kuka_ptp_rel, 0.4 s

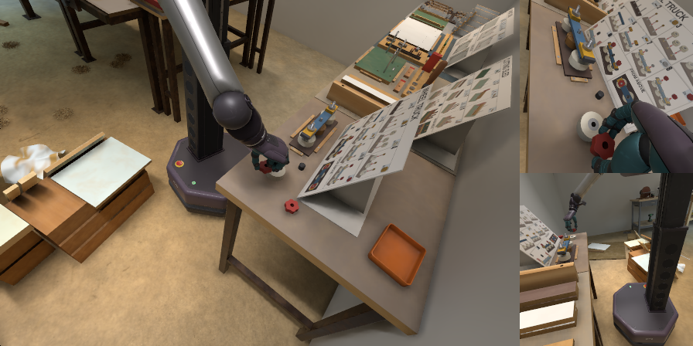R joints 65 96 52 70 -32 43 -93, 521 -194 884, -1 0 -100, 47 88 0, 30, tips 15 23 124, 24 68 125, 6 69 125, -10 43 56, -22 41 51. Torso joints 927. Base. Camera 794 -558 1412, -39 49 -78, 62 76 17

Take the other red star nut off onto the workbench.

PTP_REL {A1 0.75, A2 0.65, A3 -5.35, A4 2.98, A5 3.23, A6 -16.75, A7 12.34}
GRIP(15.8)
